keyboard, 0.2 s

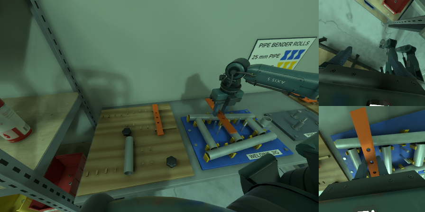R 269 384 408, 0 100 0, 99 0 16, 28. L -454 315 -99, 0 100 0, 88 0 48, 110. Base. Head -24 40. Camera 490, 0 64 77, 100 0 0

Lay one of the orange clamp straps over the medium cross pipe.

R> d43 f2 s10 x9
